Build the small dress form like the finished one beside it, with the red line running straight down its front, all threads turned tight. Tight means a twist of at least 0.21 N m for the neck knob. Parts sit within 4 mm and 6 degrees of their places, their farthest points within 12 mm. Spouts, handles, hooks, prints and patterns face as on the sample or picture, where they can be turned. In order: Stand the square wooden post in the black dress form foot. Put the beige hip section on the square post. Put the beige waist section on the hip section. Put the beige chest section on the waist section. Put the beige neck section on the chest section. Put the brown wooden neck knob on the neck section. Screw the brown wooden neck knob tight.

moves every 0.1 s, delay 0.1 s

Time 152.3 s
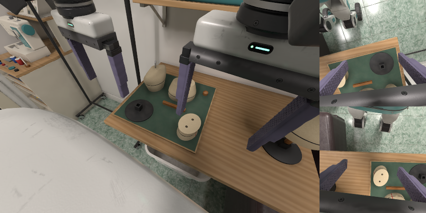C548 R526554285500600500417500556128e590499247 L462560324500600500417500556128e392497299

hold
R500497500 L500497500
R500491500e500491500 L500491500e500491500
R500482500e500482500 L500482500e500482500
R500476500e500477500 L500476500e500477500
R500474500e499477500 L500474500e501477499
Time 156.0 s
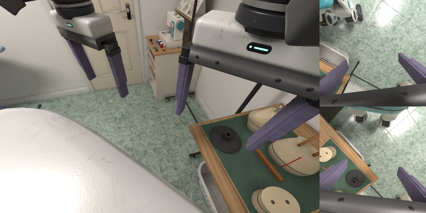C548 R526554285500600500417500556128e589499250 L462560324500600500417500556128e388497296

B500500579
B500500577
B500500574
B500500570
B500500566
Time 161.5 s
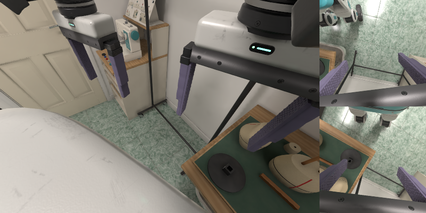C548 R526554284500600500417500556128e591499244 L463560324500600500417500556128e394496302

B500500441
B500500447
B500500453
L499500500 B500500459
B500500466
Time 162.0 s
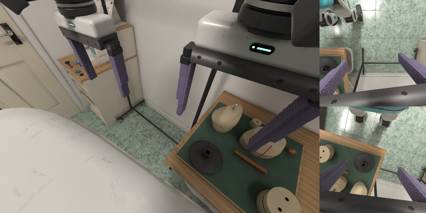C548 R526554284500600500417500556128e590499247 L463560324500600500417500556128e392496300

B500500473
B500500481
R499500500 B500500489
L499500500 B502500496
B511500499
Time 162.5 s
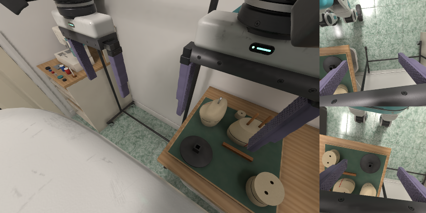C548 R526554284500600500417500556128e590499247 L463560324500600500417500556128e392497300

R500500501 B526500500
B538500499
B539500499
B530500500
B514500500
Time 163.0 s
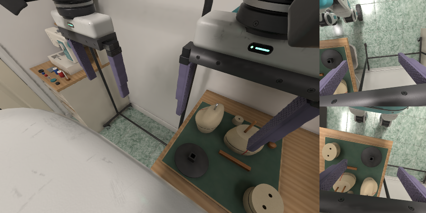C549 R526554284500600499417500556128e590498247 L462560324500600500417500556128e392497300

hold
hold
hold
hold
hold
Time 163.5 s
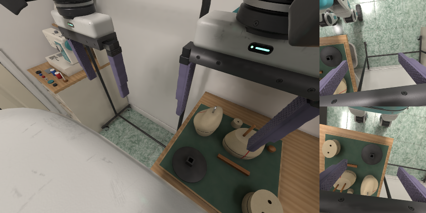C548 R526554285500600500417500556128e590499247 L462560324500600500417500556128e392497300

hold
R506506506494502504487
R513514513488505507466
R523528517486513506500
R530541517488523501460
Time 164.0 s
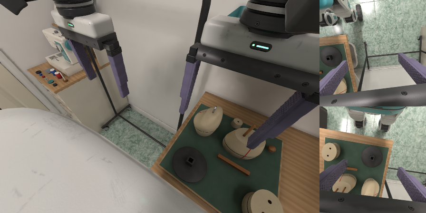C548 R530558288493599488421502561110e593506249 L462560324500600500417500556128e391497299

R533550514492531494478
R533554510495535489483
R533556508499537485500e508510497
R532557506503538483489e506507497
R532557504504537482500e503508500
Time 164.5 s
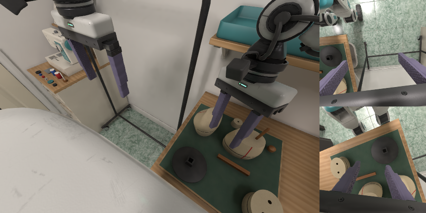C548 R548587294499598481473518595054e597515249 L462560324500600500417500556128e391497299

R532558504504535482493
R531558504504533482500
R530557504503531482497
R529555504502527482500
R527551503502523483500
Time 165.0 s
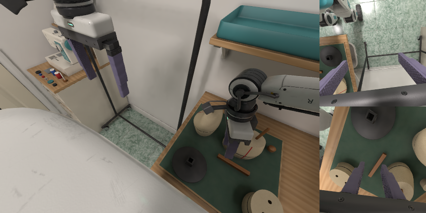C548 R565618296521596480540510591042e593526256 L462560324500600500417500556128e391497299

R521539502501516486500
R514526502500510490500
R506513501500505494500
R502504500501501498500
R500500500
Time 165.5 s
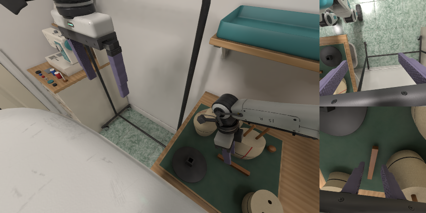C548 R573634297534590474560500580042e587535261 L462560324500600500417500556128e392497299

hold
hold
hold
R501509499
R503517498
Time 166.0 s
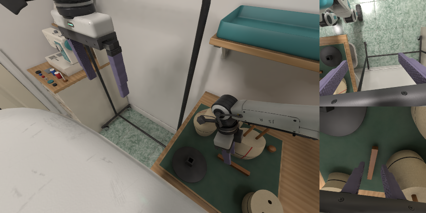C548 R574635297534591475560500580042e587535261 L462560324500600500417500556128e392497299

R503520498
R503518499
R501511499
hold
R500500500
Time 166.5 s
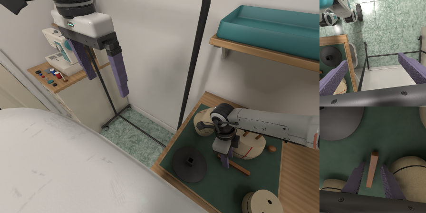C548 R575643296534591475560500580042e586540261 L462560324500600500417500556128e392497299

hold
R501500500500500500460
R500500500500500500460
R500500500500500500460
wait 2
R500500500500500500472
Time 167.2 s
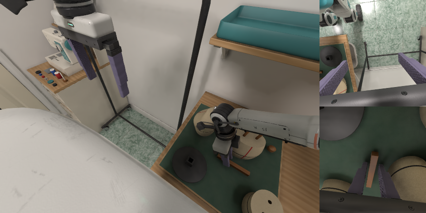C548 R575643296534591475560500580015e587540261 L462560324500600500417500556128e392497299

hold
hold
R500498500 L501502500500499499494
R500490500 L505510499497495495500
R500482500502499498500 L510518498494490490479
R499484500504498496500 L512521498493486488500
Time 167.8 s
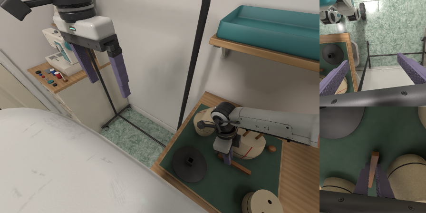C548 R575640296534591476560499580015e587539261 L464563324505600497415506552113e390499300

R500490499506497493500 L513521499492485488500
R500494498507497492500e496485502 L513521499492485488500e486542504
R500496498509496491500 L514521498491483488482e487530496
R500499497513494486500e489493506 L515520498490481488500e490500484
R499501497516493483500e487506507 L514519499489479487500e493485478
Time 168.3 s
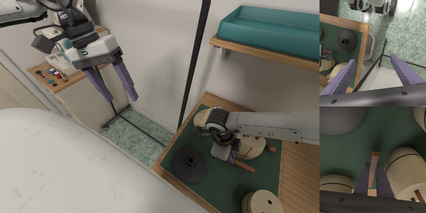C548 R575635295552585495550474583015e585530261 L473576323534593486408536517089e382517300

R498500496517492483500e487514507 L515519501487476487482e493486480
R498498493516492483500e489518507 L516518502483472486500
R498491490513492489500e495507503 L519517502481470486483
R498480485508492498500 L525513503480470486500
R501468480501492510500 L534510501478473488489
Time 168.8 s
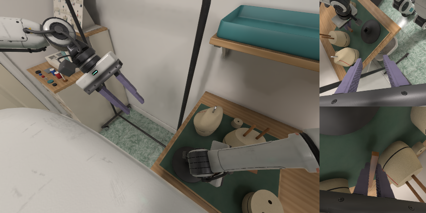C548 R574631290568569525529444578015e582533263 L483585324564575484427553457054e380514294

R501459475494492522500 L546508499478477490500
R500454474489493529500e565437430 L554505498480482493495
R498454476487493531500e559448415 L556502497483487496500
R493455479488493533500e550471408 L557500498485489497500e524577534
R487457484492494537500e541495410 L560498498487491498500
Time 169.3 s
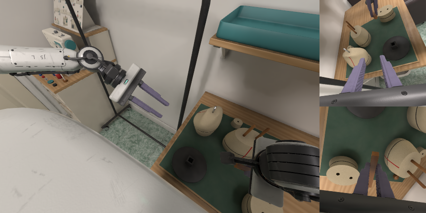C548 R573610278528594519537471588015e607510236 L508587323577561482451539422037e384532308

R481461491496495539500 L564497497489493500500
R475470500502497538500 L565498496490494501500
R468482509506500536500 L564499496490494502500
R462495518511503533500 L563501495491494503500
R457506526514507531500 L563503495492494504500
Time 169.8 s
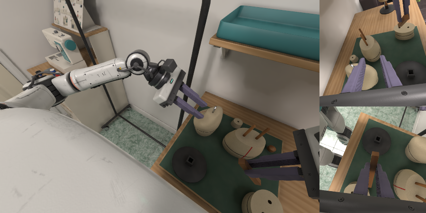C548 R557595278457587523543497590015e623521198 L546586320578558479461519410037e421568327

R453515532516510531500e505541499 L563505495492494505500
R452519534516510530500 L561508495492494507500
R458519531515509527500 L558513495494494509500
R468519524512507521500 L551515495496494510500
R483521515507505512500e494544501 L537514495498495509500
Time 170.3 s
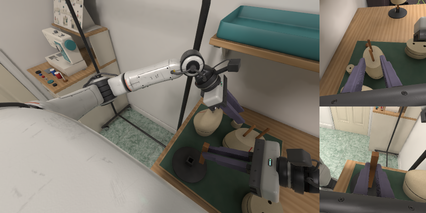C548 R534605293428548550557500582015e623548201 L578592317571567478469503405037e458570330

R492519507503503506500e494528501 L523511497499496506500
R497511503 L509506500
L502502501500499501500
hold
hold
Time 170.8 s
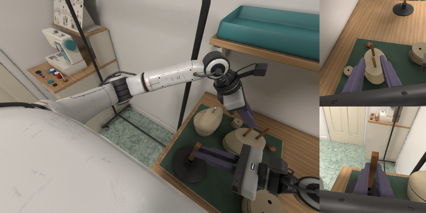C548 R532610295427543553559501581015e622555201 L584594316568571480472500404037e467569329

R501504499501500500500
R501508497 L499500500
R501507498
hold
R500500500
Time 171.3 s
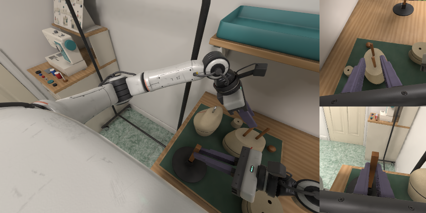C548 R533612294427542553559500581015e621557200 L584594316568571481472500404037e466569329

hold
hold
hold
R499500500
R499501499500499500500
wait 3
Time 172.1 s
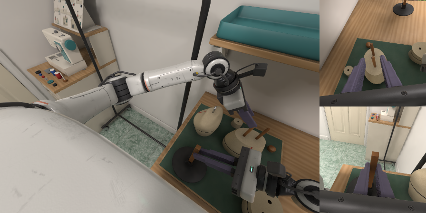C548 R533612294426542553558500581015e621558200 L584594316568571480472500404037e466569329

R500501500
R500502500
R500502500
R500502500
R500503500
R500503500
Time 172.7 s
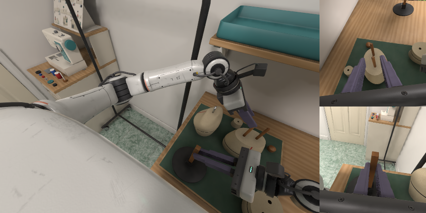C548 R533613294426542553558500581015e621559200 L584594316568571480472500404037e466569329

R500503500
hold
hold
R500506500
R500511500
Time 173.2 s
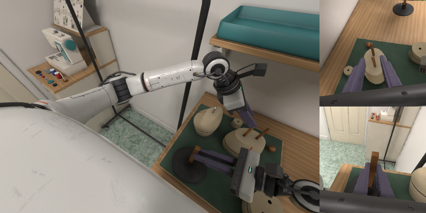C548 R533614294426542553558500581015e621560200 L584594316568571480472500404037e467569329

R500515500
R500518500
R500518500
R500516500
R500512500
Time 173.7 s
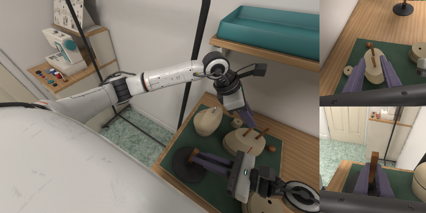C548 R532621295426541553558500582015e619565199 L584594316568571481472500404037e466569329

R500510499
hold
hold
R501504499
R501499499
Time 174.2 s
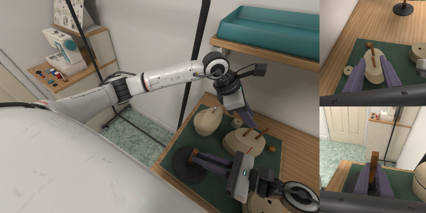C548 R532621295426540553558500581015e618566199 L584594316568571480472500404037e467569329

R500497499
hold
R501498500
R501499500
hold
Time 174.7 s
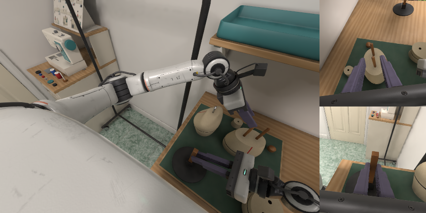C548 R532620294426542553558500581015e619564199 L584594316568571480472500404037e466569329

hold
R500500500
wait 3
R500500500500500500527 L505512498
R501499499 L510524497
R507496495 L513534496
R514492490 L515536495
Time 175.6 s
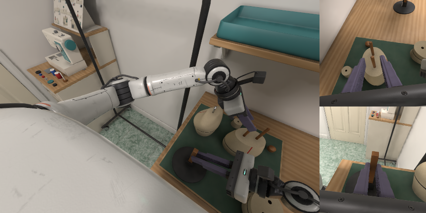C548 R533620293426542553558500581015e619564198 L588603315568571480472500404037e469572327

R521487485 L514533495
R523487482 L511525496500500499500
R519489486 L505514498
R513492490 L501505500
R507496495 L500500501
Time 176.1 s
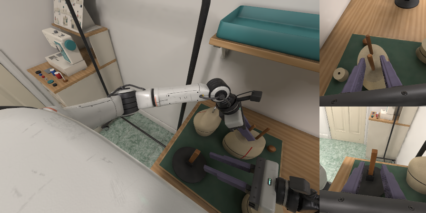C548 R543614286426542553558500581042e621559186 L592614313568570480472500404037e472576323

hold
hold
hold
L500500500500500500463
hold
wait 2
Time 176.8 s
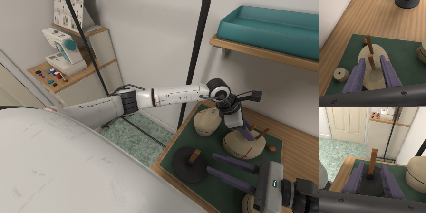C548 R544614286426542553558500581042e621559186 L592614313568570480472500404032e472576323

hold
hold
R502500498500500499508 L500498500
R508502490501498493500 L499488499
R515504481503494486524 L497475499500501500500
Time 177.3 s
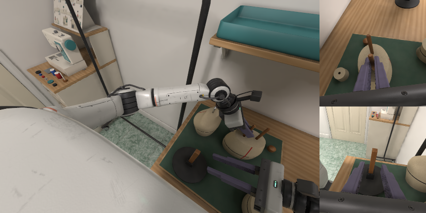C548 R545614284427545552557497582042e621557184 L592613313568571480472500404009e472576323

R524505472504489477500 L488465496500502499500
R531507466503485470523 L477461493500503499500
R534508468501481467500 L464459490500505499500
R535509472499479466514 L455459487500507498500
R535509477497477467500e503486510 L451461486500508499500
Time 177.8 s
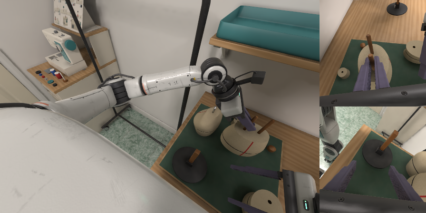C548 R561618268447577535521472593098e622545177 L577592309568570476465501406009e460570330

R535509481495475469510e505487519 L449462485500510500500
R534509484494472471500 L448463485501511501500
R533511484493471472504 L446466486501511501500
R531512485493470475500 L443474485500510501500
R528512486493471478500 L442482484499508501500
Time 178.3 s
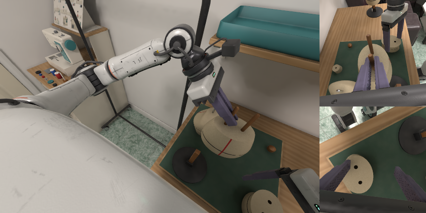C548 R578623259480597511466483592112e624541186 L551575302562571466450502413009e446563334

R522510490495477484500 L450491485499506501500
R514507494496485490500 L462498488499504501500
R507504497498492495500 L477507492
L489513497499501500500
R500501500500500499500 L496509499
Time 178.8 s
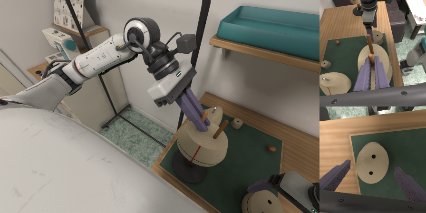C548 R586626256500600500436500577112e624540193 L530575296558571461444500417009e425561332

R500500500 L499503500499501500500
L500500500
hold
L500500500
L500503500500500499500
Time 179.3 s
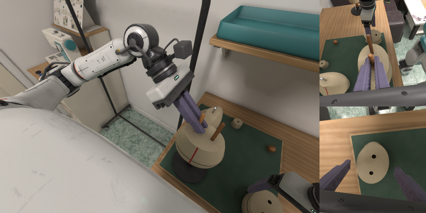C548 R586626256501600500437500578112e624541194 L530576296558571460443500418009e424562331

L500507500
L500506500
L500504500
L500503500
L500502500
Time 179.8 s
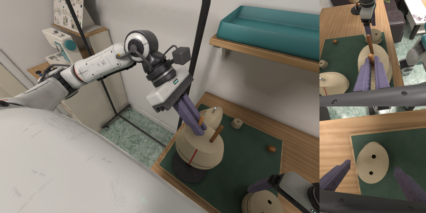C548 R586626256500600500437500578112e624541194 L530579296558570460443500418009e423563330

L500503500
L500504500
L500505500
L500506500
L500506500500500501500
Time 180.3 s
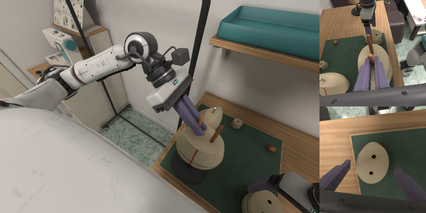C548 R586626256501600500437500578112e625541194 L530579296559569459443500418009e422563330

hold
L499506500
hold
L500505500
L500498500500500501500
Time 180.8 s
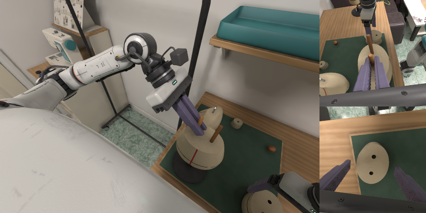C548 R586626256501600500437500578112e625541194 L530579296560569459443500418009e422564330

L501491499500500500500
R500500500 L501489499
L500494499500500499500
hold
hold
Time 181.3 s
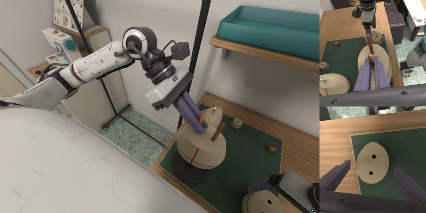C548 R586626256501600500437500578112e624540194 L530576296560569459443500418009e423563330

L500503501500500500500
L499505501501500501500
hold
hold
L500500500
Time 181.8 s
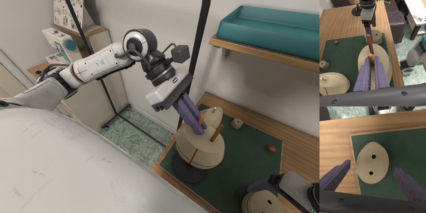C548 R586627255500600500437500578112e624541194 L530578296559570460443501418009e423563330

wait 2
L500500500
L500501500500500501500
L500502500
L500503500
L500503499
hold
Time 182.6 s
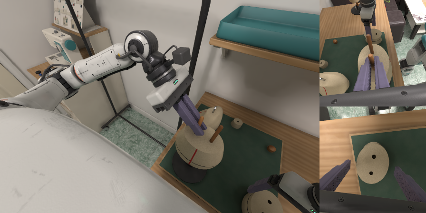C548 R586627255500600500437500578112e624541194 L530579296558571460443500418009e423563330

L500502500
L500504500499500500500
L500505500
L500506500
hold
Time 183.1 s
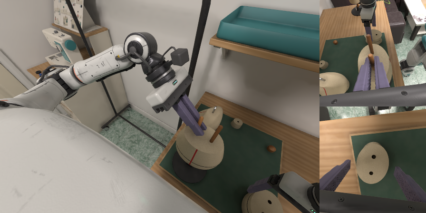C548 R586627256501600500437500578112e625541194 L530579296559569459443500418009e422563330

hold
L500498500500500501500
L500491500500500500500
L501490499
hold
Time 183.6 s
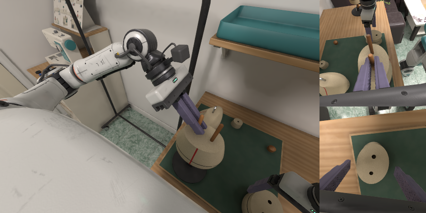C548 R586627255500600500437500578112e624541194 L530577296559570459443500418009e423562330

hold
L500499500
L501499501
L506499508
L511499516
L517498524
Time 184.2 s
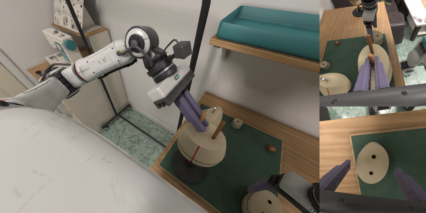C548 R586626256501600500437500578112e624541194 L533576300559569459443500418009e425563331

L521498527
L518498524
L513499518
L506499509
L502499503
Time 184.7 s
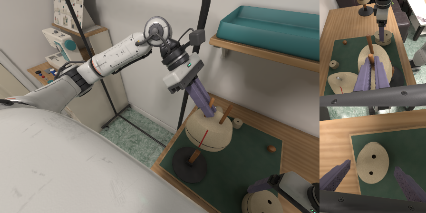C548 R586627255501600500437500578112e624541194 L541576310559569459443500418009e434563333

hold
hold
L495500491
L490501481500501500500
L485501472
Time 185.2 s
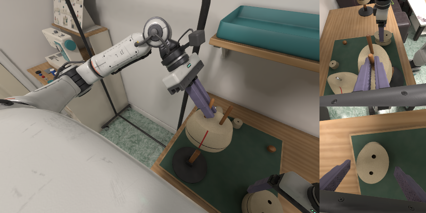C548 R586627255500600500437500578112e624541194 L539576307559569459443500418009e431563333

L483501469500502501500
L485503475
L489505483
L494504491
hold
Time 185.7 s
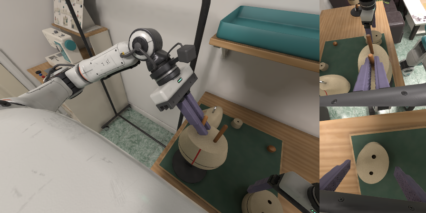C548 R586627255500600500437500578112e624541194 L532578295558570459442500419009e426563331

hold
hold
L500500500
L500501500501501500500
L500502500
L500502500
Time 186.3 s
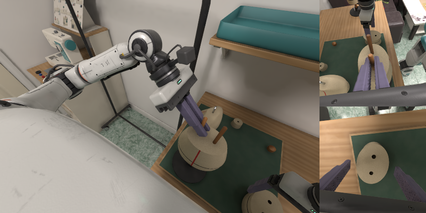C548 R586627255501600500437500578112e624541194 L532578295557571459441501419009e426564331

hold
L500502500
L500502500
L500502500
L500502500
